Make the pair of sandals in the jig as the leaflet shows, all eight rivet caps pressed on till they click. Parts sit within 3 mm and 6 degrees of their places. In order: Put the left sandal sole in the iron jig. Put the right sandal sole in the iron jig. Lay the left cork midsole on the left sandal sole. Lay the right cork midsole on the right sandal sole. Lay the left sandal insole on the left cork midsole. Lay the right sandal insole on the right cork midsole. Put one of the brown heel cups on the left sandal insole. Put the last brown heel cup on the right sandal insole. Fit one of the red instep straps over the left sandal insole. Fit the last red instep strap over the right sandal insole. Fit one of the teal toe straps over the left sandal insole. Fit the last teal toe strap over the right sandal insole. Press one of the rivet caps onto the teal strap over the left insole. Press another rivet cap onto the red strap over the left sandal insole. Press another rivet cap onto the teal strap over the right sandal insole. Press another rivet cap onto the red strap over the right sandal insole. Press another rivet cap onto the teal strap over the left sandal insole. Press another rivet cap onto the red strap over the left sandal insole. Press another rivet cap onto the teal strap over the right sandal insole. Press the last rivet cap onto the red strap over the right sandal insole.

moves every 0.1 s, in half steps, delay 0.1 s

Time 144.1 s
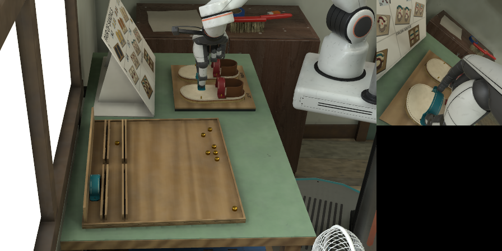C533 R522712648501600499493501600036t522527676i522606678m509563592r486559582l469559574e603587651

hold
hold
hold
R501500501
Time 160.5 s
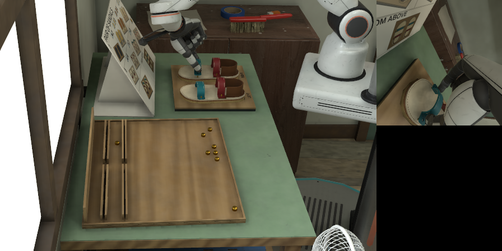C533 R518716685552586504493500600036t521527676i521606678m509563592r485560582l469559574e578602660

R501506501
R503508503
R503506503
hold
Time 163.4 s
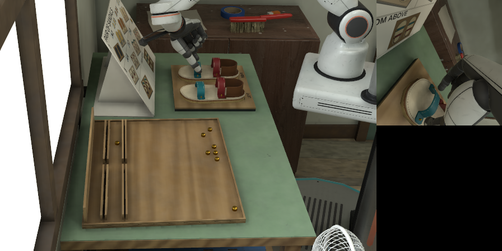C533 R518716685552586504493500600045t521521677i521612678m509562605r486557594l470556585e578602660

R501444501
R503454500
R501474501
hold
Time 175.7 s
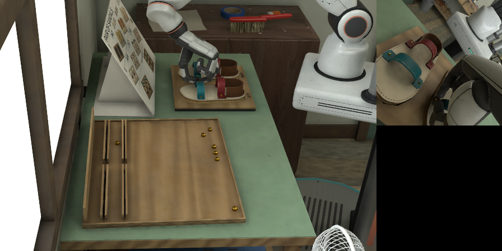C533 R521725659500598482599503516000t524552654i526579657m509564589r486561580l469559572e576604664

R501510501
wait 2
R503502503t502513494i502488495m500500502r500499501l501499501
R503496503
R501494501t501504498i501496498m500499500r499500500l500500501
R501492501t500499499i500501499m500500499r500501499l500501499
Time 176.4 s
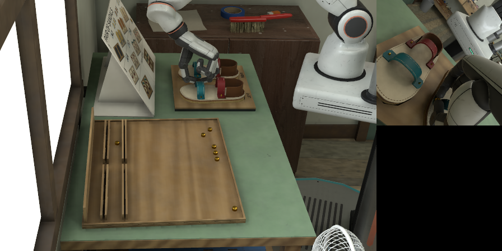C533 R521725659500598482599503516000t524552654i526579657m509564590r486560580l469559573e576604664

Rt500498499i500502499l500501499
R501492501t500497500i500503500
Rt500497500i500504500l500500501
R503492500i499505500m500498507r500498506l500500504
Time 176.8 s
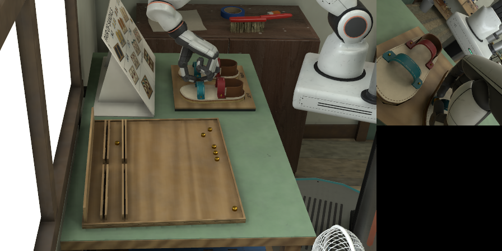C533 R521724659500598482599503516001t524550654i526581656m509564589r486561580l469560572e576604664

R504474498t500499500m500499508r500498505l501497507
R504450493t500500501m500500509r500497509l502495506
R502430472497500500500t500500501m500500504r500498507l501498506
R503424445494502497500m499500503r500499507l501499505
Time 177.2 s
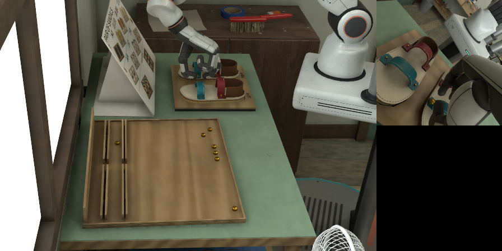C533 R521718658499598482599504516005t524548654i525586657m509563598r486558586l469556579e578601664

R504436415493502496500m499500503r499500503l500500503
R504456394490502496500m500500503r499500502l500500502
R506474384490504496500m500500503r500500501
R507486380490504496500m500500503
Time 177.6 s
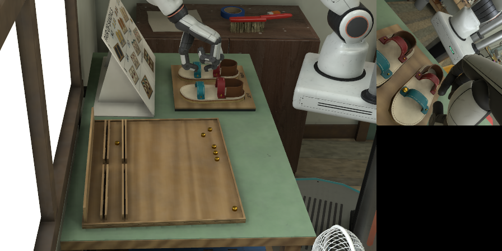C533 R521705641501597477599503515005t524548655i525586657m509562601r486557593l469555584e582599659

R507496377487502496500m500500503
R505504375486504498500
R507516380486504498500
R507530385486504498500
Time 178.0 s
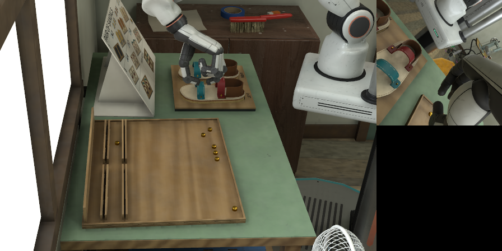C533 R522704614503596471599501512005t524548655i525586657m509562605r486557593l469556584e580602650

R508554402487502499500
R507570426492502500500
R503568459493502502500
R502554486
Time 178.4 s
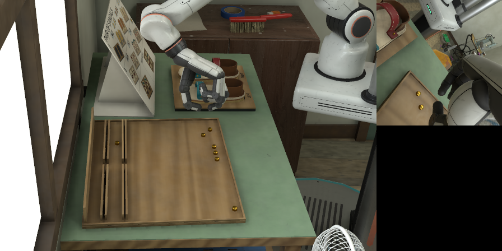C533 R523714593505594465599499511005t524548655i525586657m509562605r486557594l469556584e575610642

R504530498
R504510501
hold
hold
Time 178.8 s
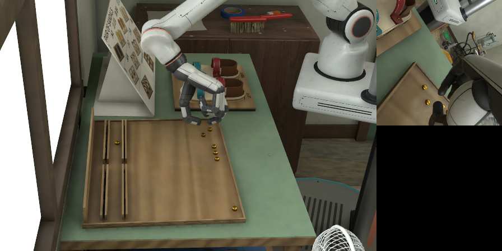C533 R523722591504593463599500510005t524548655i525586657m509562605r486557594l469556584e573613640

R501520501499500501500
R501540499
R501540499499500501500
R501526499
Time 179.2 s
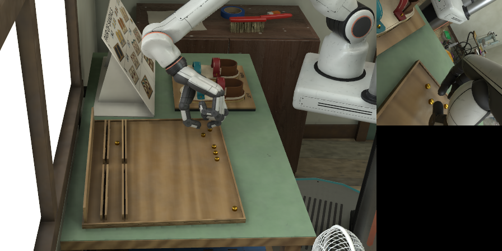C533 R523728590504593463599500510005t524548655i525586657m509562605r486557594l469556584e571616640

R503510500
hold
hold
Rt500503500i500497500
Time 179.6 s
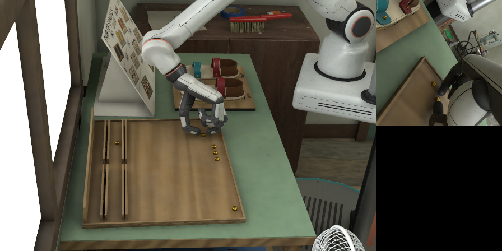C533 R523730590503593462599501510005t524548655i525586657m509562605r486557594l469556584e571616640

Rt500505500i500495500
hold
Rt500503500i501495500
Rt500503500i501495500
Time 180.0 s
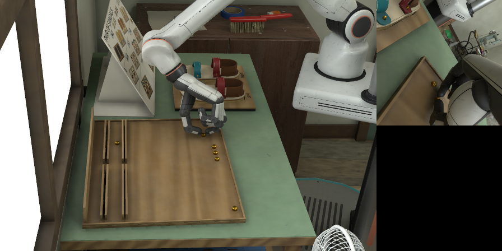C533 R523730590503593462599501510000t524553655i526582657m509562605r486557594l469556584e571616640

Rt500503500i501495500
Rt501500499i500498499
Rt501503497i500496497m500500498r500500498l501500498
Rt501506496i501494496m500500495r500500496l501501496
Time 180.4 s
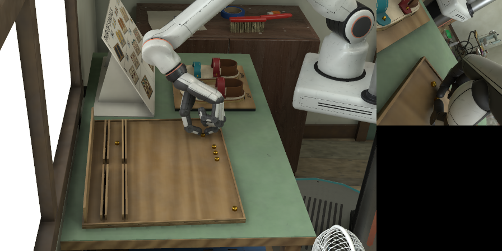C533 R523730590503593462599501510000t524552655i526580657m509562605r486557593l469556584e571616640

Rt501508496i501494496r500500496
Ri501493496m500500495r500500496l501501496
Rm500500496r500500496l501501497
Ri501493497m500500496r500501496l501501497
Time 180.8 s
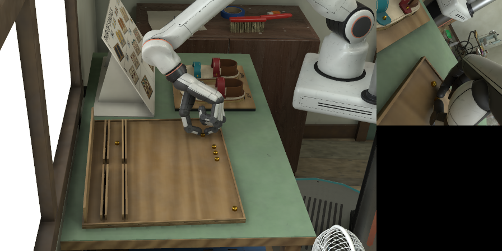C533 R523730590503593462599501510000t524552655i526579657m509562599r486557588l470557579e571616640

Rt501509496m500500496r500501496l500501497
Rm500500496r499501496l500501497
Rm500500496r499501496l500501497
R503490503m500501496r499501497l500501497
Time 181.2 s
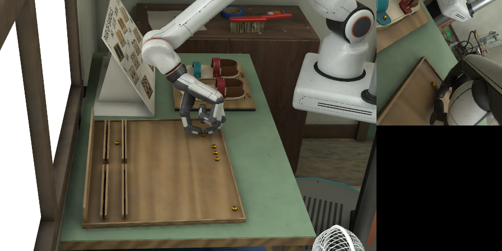C533 R523730590503593462599501510000t524552655i526580657m509562593r486558583l470559575e571616640

R503478506
R503464506m500502498r500502498
R503454506
R505438515
